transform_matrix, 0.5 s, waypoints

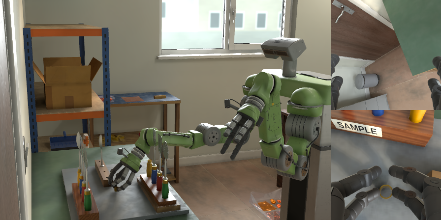R 825 -21 50, 66 20 -72, 28 -96 0, 9, tips 18 -13 145, 18 12 144, -18 16 146, -18 -17 145. L 543 469 352, 66 33 -68, -29 -72 -63, 126, tips 18 74 147, 18 -74 147, -18 -74 147, -18 74 147. Base. Camera 1104 1589 745, -29 -93 -22, -96 29 1
right matrix: 0.692 0.282 0.665 0.825 0.203 -0.959 0.196 -0.021 0.693 -0.001 -0.721 0.050; gripper: 0.009; thumb: 0.018 -0.013 0.145; index: 0.018 0.012 0.144; middle: -0.018 0.016 0.146; ring: -0.018 -0.017 0.145
left matrix: 0.697 -0.288 0.657 0.543 -0.607 -0.724 0.326 0.469 0.382 -0.626 -0.680 0.352; gripper: 0.126; thumb: 0.018 0.074 0.147; index: 0.018 -0.074 0.147; middle: -0.018 -0.074 0.147; ring: -0.018 0.074 0.147
base: 0.000 0.000 0.000

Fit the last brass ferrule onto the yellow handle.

right matrix: 0.691 0.282 0.665 0.772 0.203 -0.959 0.196 -0.051 0.694 -0.001 -0.720 0.124; gripper: 0.014; thumb: 0.018 -0.015 0.147; index: 0.018 0.015 0.146; middle: -0.018 0.015 0.147; ring: -0.018 -0.015 0.147
left matrix: 0.696 -0.287 0.658 0.543 -0.608 -0.724 0.327 0.469 0.382 -0.627 -0.679 0.352
